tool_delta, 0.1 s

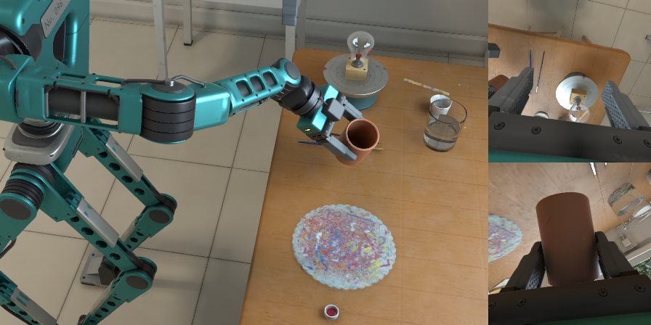R 223 926 930, 74 66 -10, 41 -33 85, 67. L 101 769 1166, 0 100 0, 17 0 99, 94. Camera 1039, 0 73 68, 100 0 0

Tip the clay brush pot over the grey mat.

R494485493503508516490 L500500500
